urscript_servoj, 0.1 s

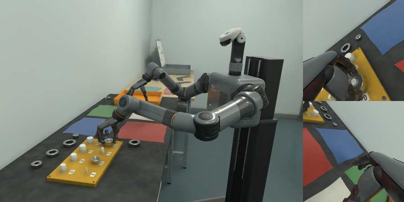R joints 8 58 11 132 54 -94 31, 503 -348 126, 0 0 -100, 100 0 0, 96, tips 17 -13 122, 29 106 124, 6 107 125, -18 107 121. L joints 68 37 -61 83 52 -63 43, 711 35 41, 0 -1 -100, -95 31 0, 35, tips 17 -16 123, 25 -68 125, 6 -67 124, -14 -43 56. Torso joints 565. Base. Camera 731 1030 523, -22 -94 -28, -98 22 2
servoj([0.1409, 1.0094, 0.1845, 2.2972, 0.9355, -1.6326, 0.5455]) # right
rq_move(0) # right
set_thumb([0.017, -0.013, 0.122]) # right
set_index([0.029, 0.106, 0.124]) # right
set_middle([0.006, 0.107, 0.125]) # right
set_ring([-0.018, 0.107, 0.121]) # right
servoj([1.1811, 0.6486, -1.0716, 1.4450, 0.9022, -1.0997, 0.7502]) # left
rq_move(162) # left
set_thumb([0.017, -0.016, 0.123]) # left
set_index([0.025, -0.068, 0.125]) # left
set_middle([0.006, -0.067, 0.124]) # left
set_ring([-0.014, -0.043, 0.056]) # left
set_torso([0.565])
set_base([0.000, 0.000, 0.0000])

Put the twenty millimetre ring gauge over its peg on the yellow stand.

servoj([0.1400, 1.0092, 0.1853, 2.2973, 0.9357, -1.6323, 0.5449]) # right
servoj([1.1740, 0.6445, -1.0759, 1.4405, 0.8933, -1.0905, 0.7525]) # left
rq_move(202) # left
set_thumb([0.020, -0.039, 0.118]) # left
set_index([0.024, -0.056, 0.121]) # left
set_middle([0.006, -0.057, 0.120]) # left
set_ring([-0.013, -0.043, 0.057]) # left
set_base([0.000, 0.000, -0.0001])
